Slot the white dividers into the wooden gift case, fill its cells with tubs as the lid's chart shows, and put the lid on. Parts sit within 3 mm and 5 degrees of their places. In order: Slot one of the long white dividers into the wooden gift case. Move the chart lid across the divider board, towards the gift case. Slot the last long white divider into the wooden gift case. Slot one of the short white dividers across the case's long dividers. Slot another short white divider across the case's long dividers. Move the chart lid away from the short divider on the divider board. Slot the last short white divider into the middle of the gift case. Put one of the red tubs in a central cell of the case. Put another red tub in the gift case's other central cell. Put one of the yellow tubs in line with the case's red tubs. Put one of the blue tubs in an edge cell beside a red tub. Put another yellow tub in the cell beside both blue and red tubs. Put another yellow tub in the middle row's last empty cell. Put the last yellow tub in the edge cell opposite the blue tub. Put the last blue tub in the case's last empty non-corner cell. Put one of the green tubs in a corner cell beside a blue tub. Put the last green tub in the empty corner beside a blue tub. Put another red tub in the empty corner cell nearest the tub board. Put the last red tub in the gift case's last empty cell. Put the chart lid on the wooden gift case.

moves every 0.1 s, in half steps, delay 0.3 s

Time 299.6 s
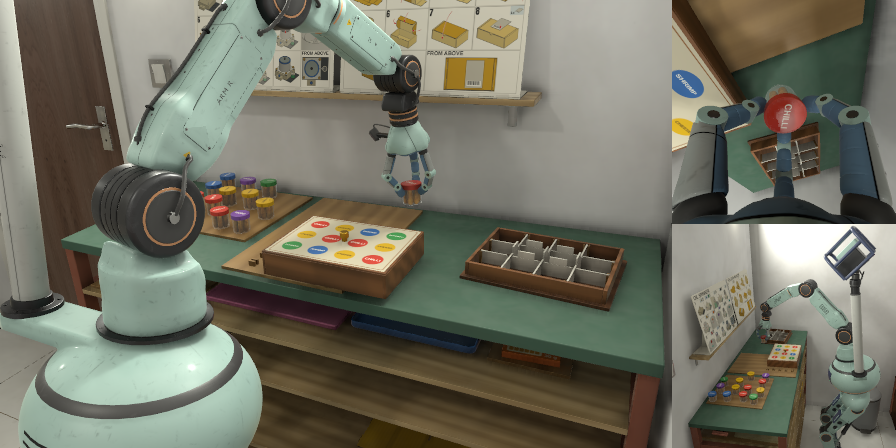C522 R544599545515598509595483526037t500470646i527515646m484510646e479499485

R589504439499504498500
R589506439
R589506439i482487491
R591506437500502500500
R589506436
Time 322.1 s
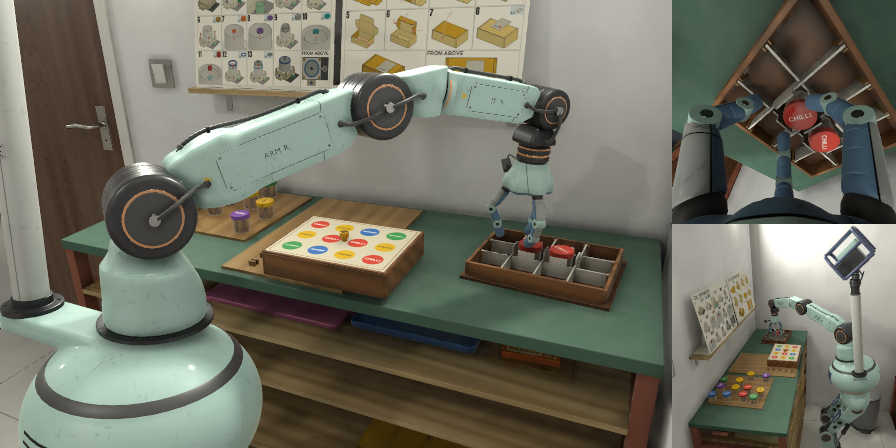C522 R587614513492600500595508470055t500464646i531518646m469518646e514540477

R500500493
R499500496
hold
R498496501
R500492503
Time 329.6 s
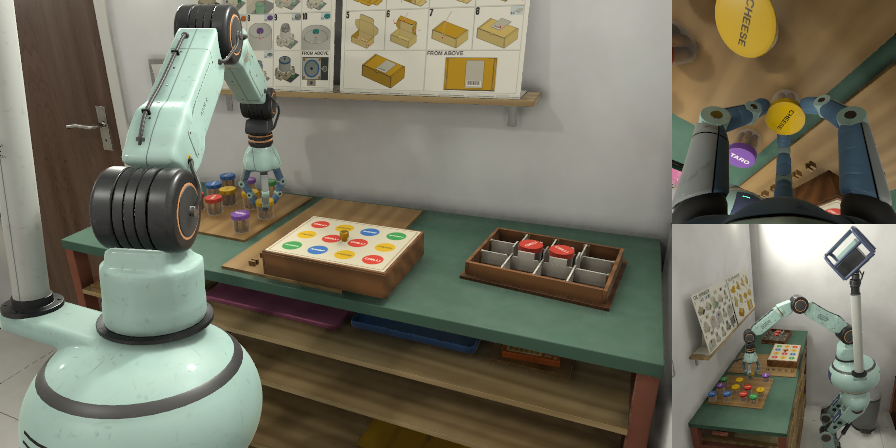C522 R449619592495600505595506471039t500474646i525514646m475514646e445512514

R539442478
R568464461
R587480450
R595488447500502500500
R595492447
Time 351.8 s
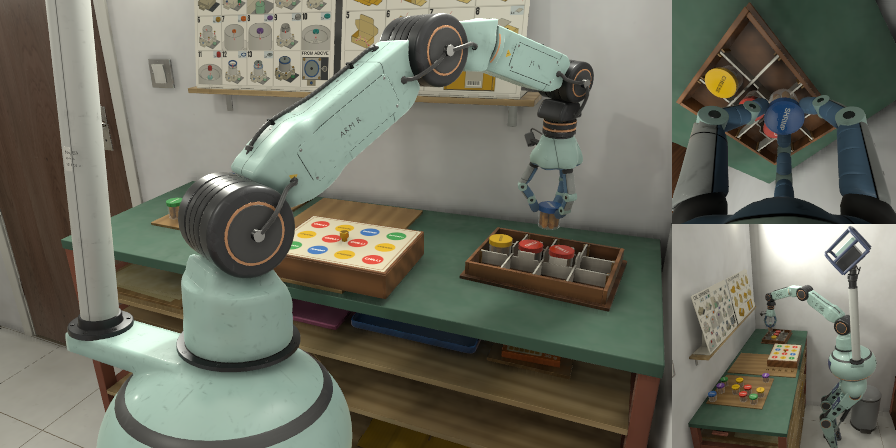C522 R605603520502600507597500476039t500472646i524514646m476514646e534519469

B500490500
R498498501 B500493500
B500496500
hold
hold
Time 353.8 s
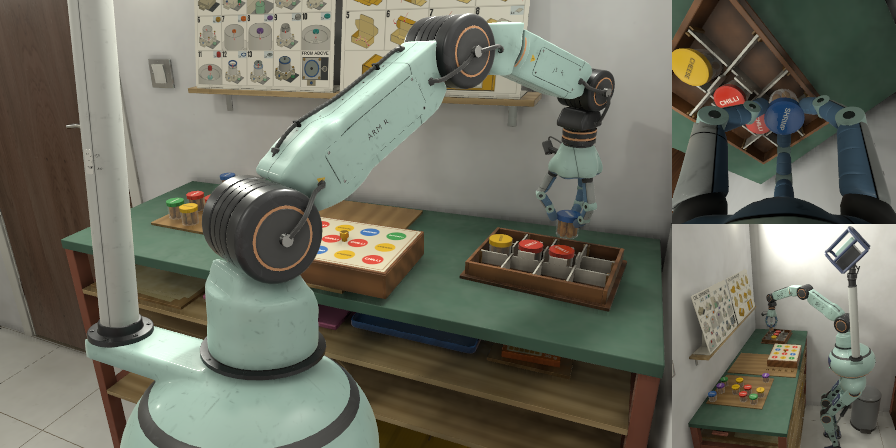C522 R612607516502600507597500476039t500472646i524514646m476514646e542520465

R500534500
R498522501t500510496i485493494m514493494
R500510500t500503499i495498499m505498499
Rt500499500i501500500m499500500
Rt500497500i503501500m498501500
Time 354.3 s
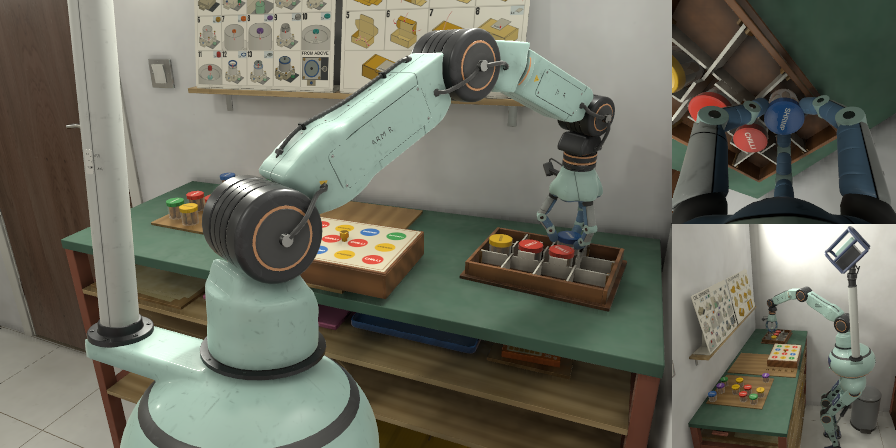C522 R613618515502600507597500476039t500472646i524514646m476514646e544525466

Rt500495500i504502500m496502500
Rt500493500i506504499m494504499
Rt500495501i505503500m495503500
Ri503502500
hold
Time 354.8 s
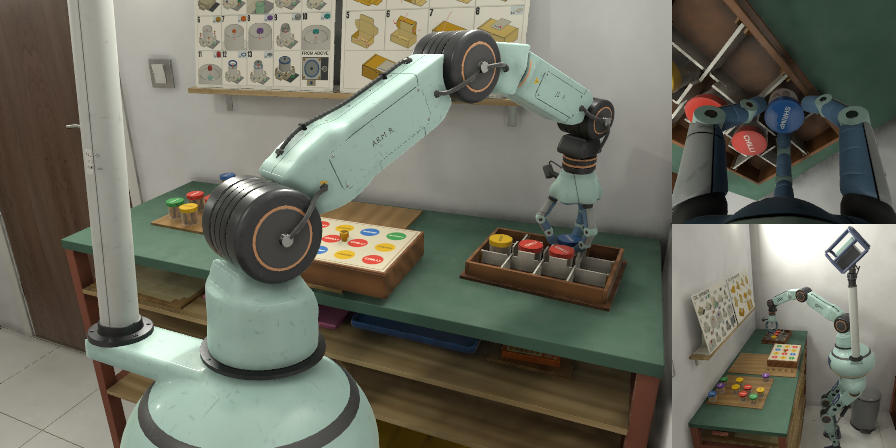C522 R613619515502600507597500476047t500468646i528516647m473516647e544525466

hold
R500474500
R494446502
R468436511
R437444522501500502500
R414464532
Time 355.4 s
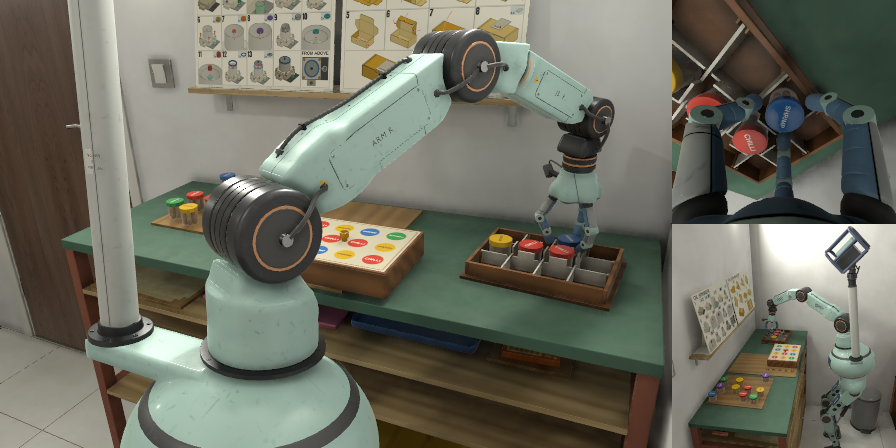C522 R613617515502600507597500476056t500464647i531518647m469518647e544524466

R402484536501500502500
R396494535502500503500
R395496536
R396496538502500503500
R394496539
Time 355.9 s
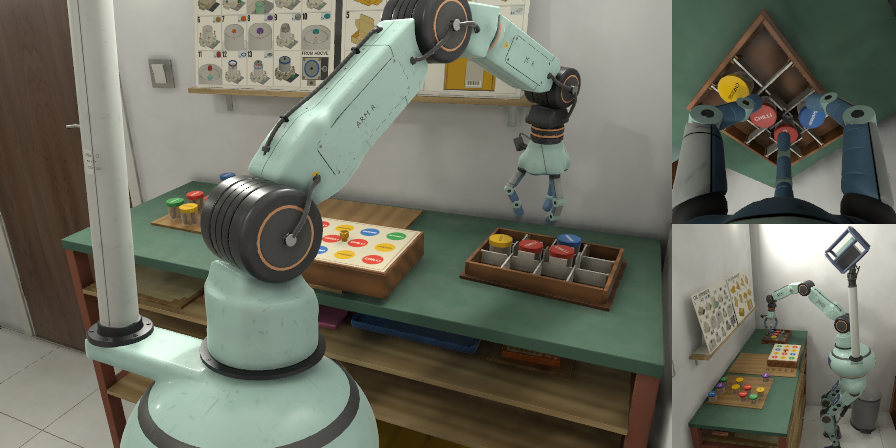C522 R596605522502600508597500476056t500464647i531518647m469518647e532509466

R396494538502500503500
R397494536
R397496536
R396496538502500503500
R394496539
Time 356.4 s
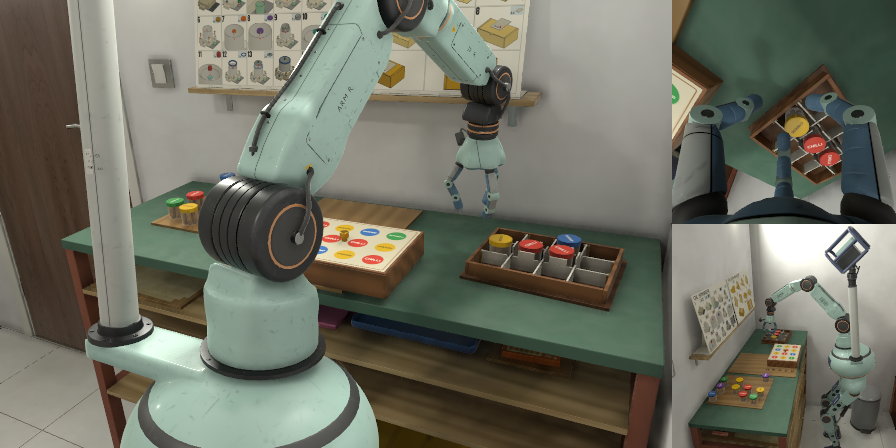C522 R564603533500599510597503476056t500464647i531518647m469518647e514497468

R395496536502500503500
R396498535
R397498536502500503500
R399498538
R396498538502500503500
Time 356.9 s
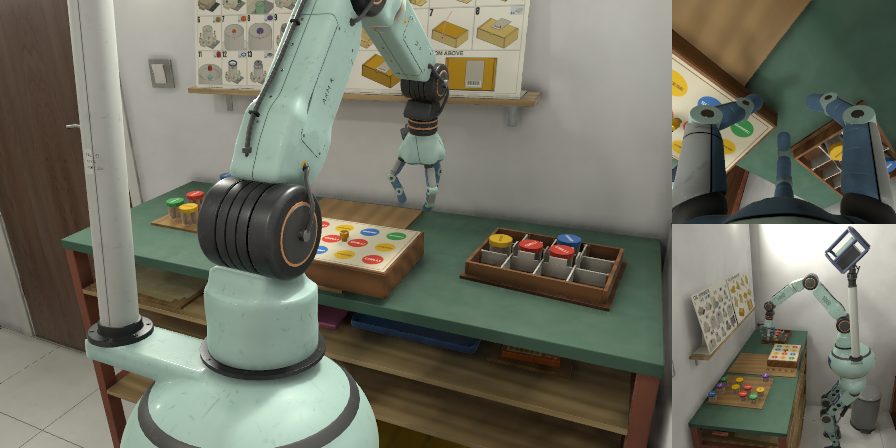C522 R538602542498599512597504476056t500464647i531518647m469518647e504493470

R396500538
R393500537502500503500
R396502538
R396502538502498503500
R396502538
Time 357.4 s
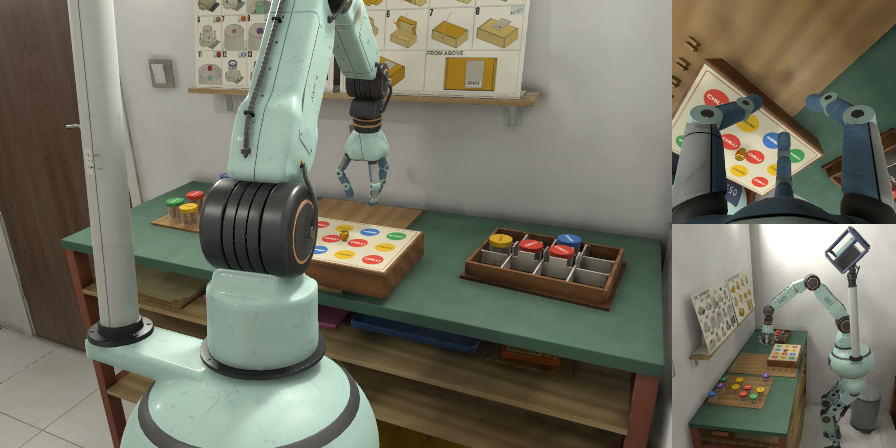C522 R510602552497599513597506476056t500464647i531518647m469518647e493492473

R396502538502500503500
R396502538
R397502536504500502500
R397504536
R397504536502500503500
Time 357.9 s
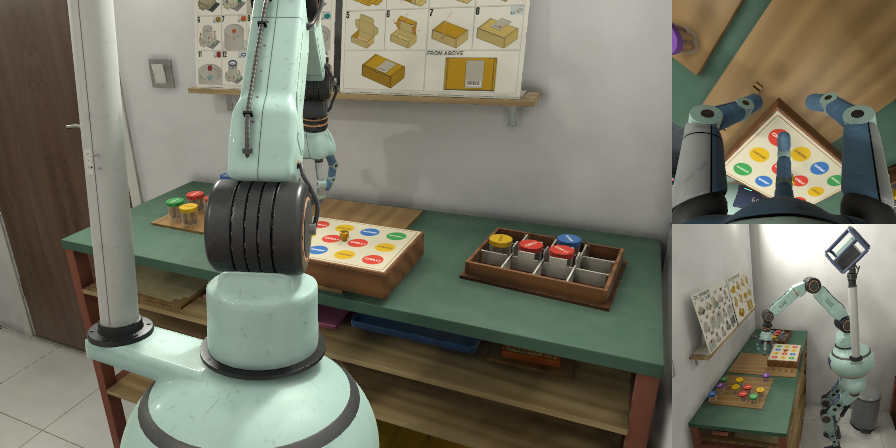C522 R481602562495599515597509477056t500464647i531518647m469518647e483495478

R396506538502500503500
R394506539502500503500
R394504539504500502500
R397504536504500502500
R396506538
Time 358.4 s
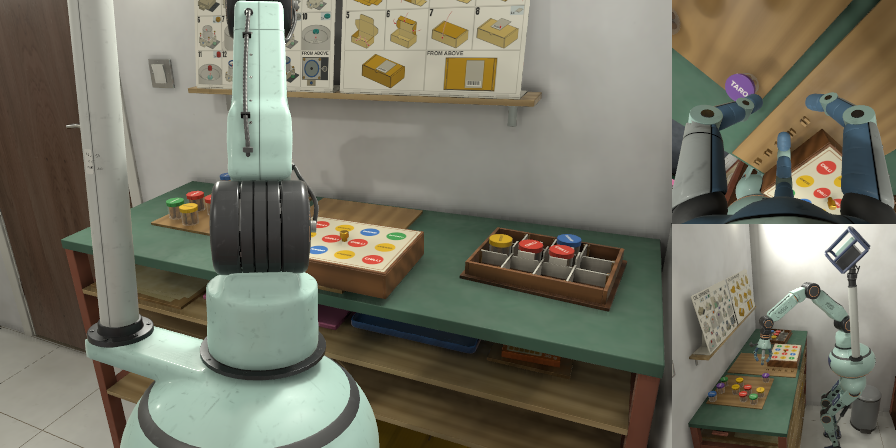C522 R452603572493598516597510477056t500464647i531518647m469518647e471502485

R399506538502498503500
R396506538
R399506535502500503500
R413510530504500502500
R432514526504500502500
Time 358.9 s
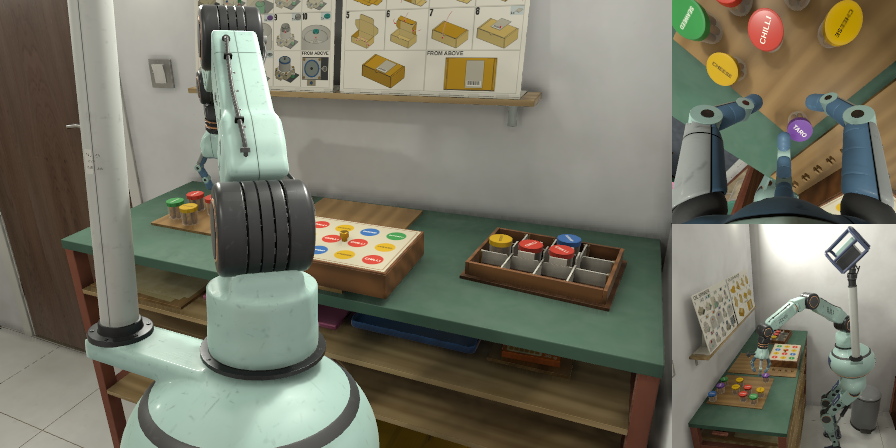C522 R424605582492598518597512477056t500464647i531518647m469518647e457515493

R459518515
R485520506
R497512502
R501506502
hold
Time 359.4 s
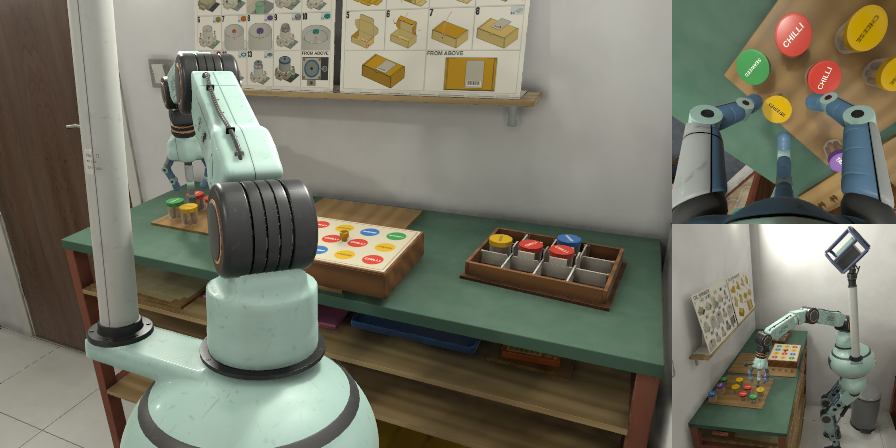C522 R403608589491598520596514478056t500464647i531518647m469518647e445532499

hold
hold
R492506489495500496500
R486516481489500496500
R488530484
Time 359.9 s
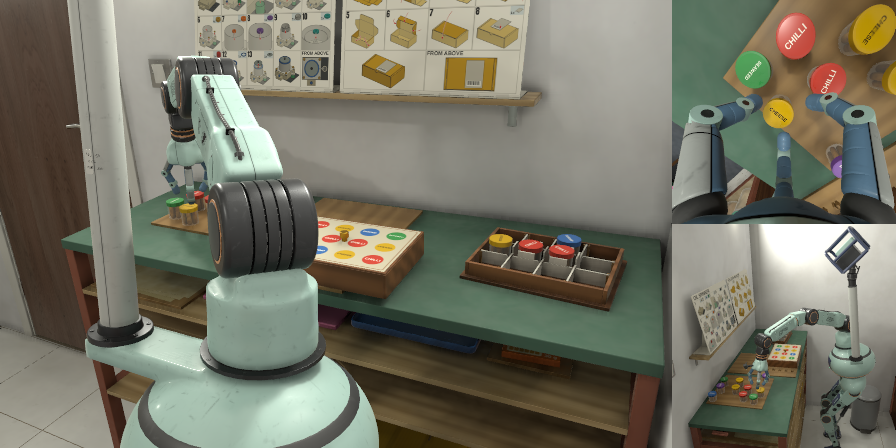C522 R403610590490597520596514478056t500464647i531518647m469518647e444533499

R495540494
R499532498
R500522500
R500510500
hold
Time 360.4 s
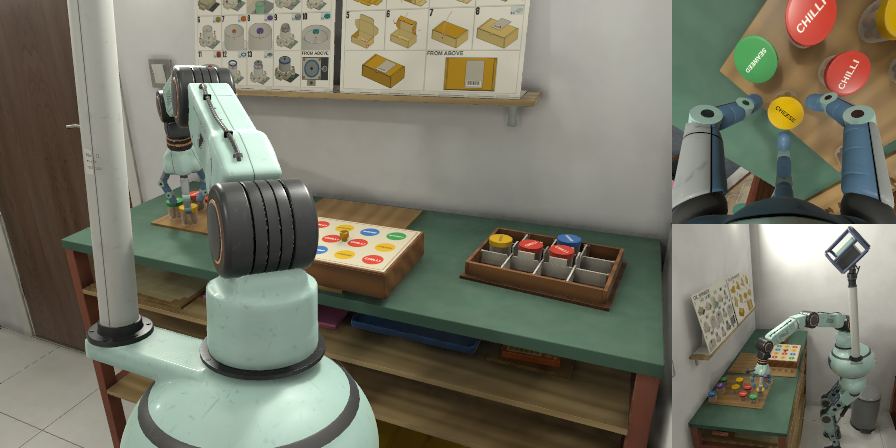C522 R401616587492598516597511477056t500464647i531518647m469518647e442537499

hold
Rt500505500i496497500m505497500
hold
Rt500505500i496497500
Rt500505500i495498500m505497500
Rt500505500i495498500m505497500
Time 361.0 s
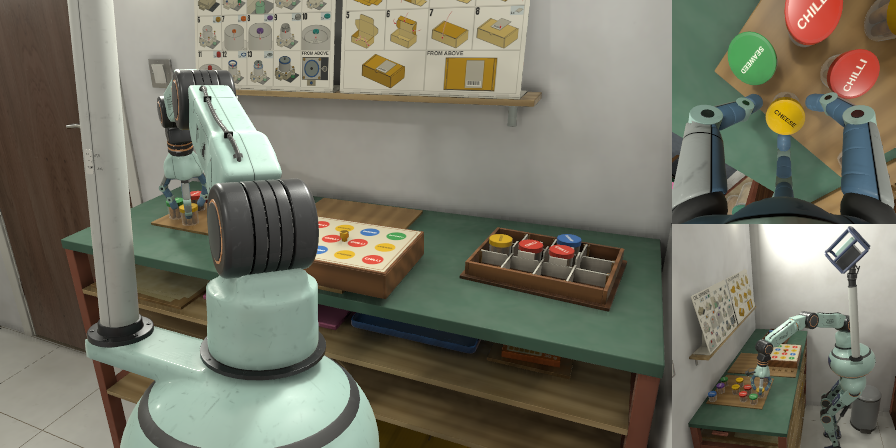C522 R401618587492598516597511477055t500465647i531518647m469518647e442538500

Rt500505500i498500500m502499500
Rt500502499i496498499m504498499
Rt500507497i489494496m511494496
Rt500512495i483490492m518490492
Rt500514494i481489491m520489490
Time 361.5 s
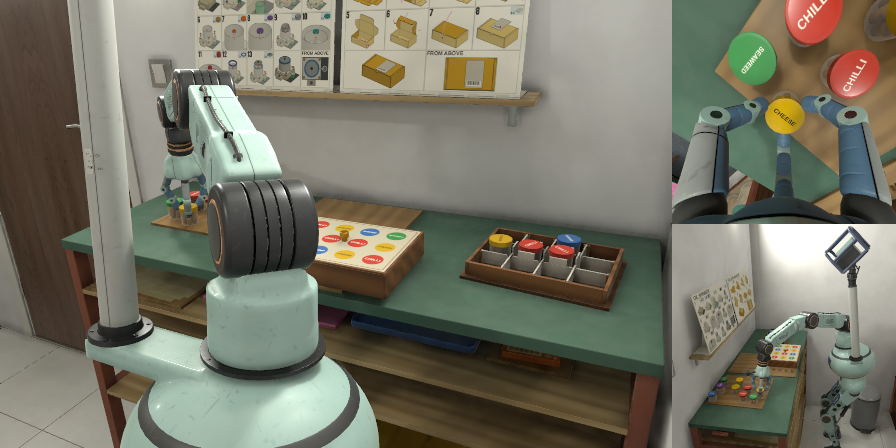C522 R401618587492598516597511477043t500472647i527515647m474515647e442538500

Rm519490491
hold
Ri482490492
Rt500513495
hold
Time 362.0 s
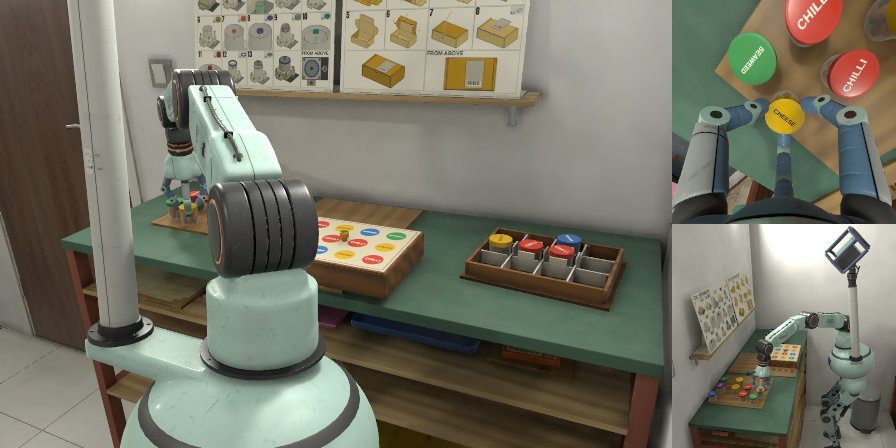C522 R401618587492598516597511477040t500473646i525514646m476514646e442538500

R500486500
R500462500
R502440499
R506428498
R527432490
R560454480
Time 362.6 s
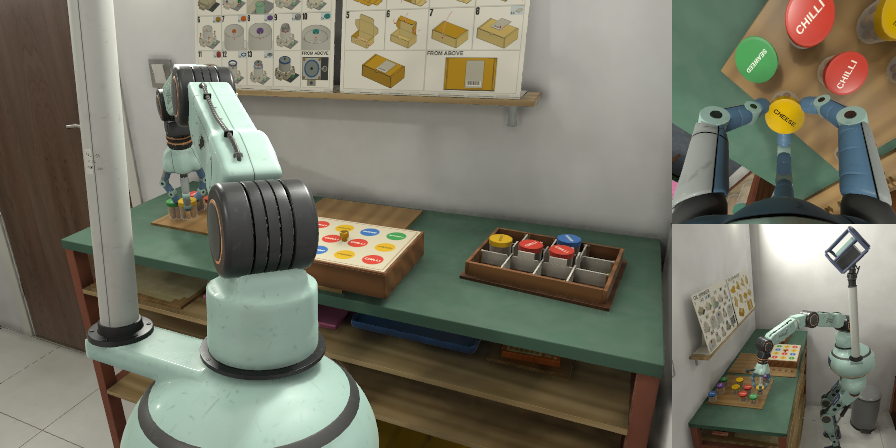C522 R401613587492598516597512477039t500473646i525514646m476514646e442537499

R586472471
R601486468
R602492466
R604494465
R604494465
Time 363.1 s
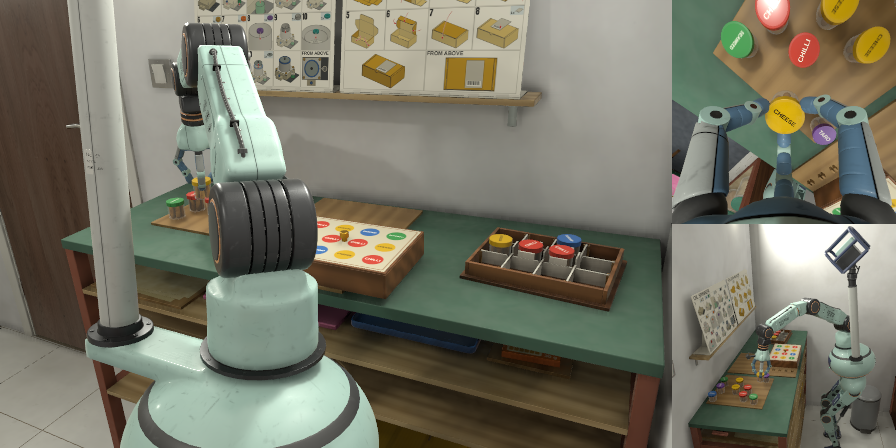C522 R415600582492598516597512477039t500473646i525514646m476514646e450520494

R605494467
R605496467
R607496466
R602494466
R605494467
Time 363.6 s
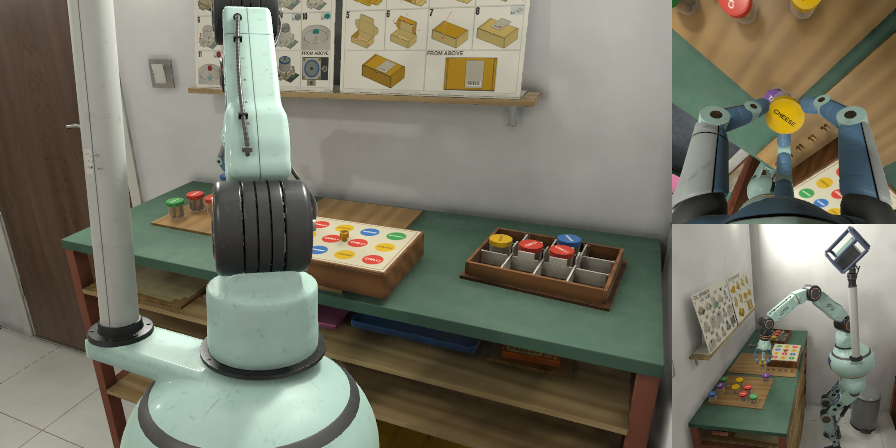C522 R444598573492598516597512477039t500473646i525514646m476514646e466503486

R605496467
R605496467
R602498466
R604498465
R607498466
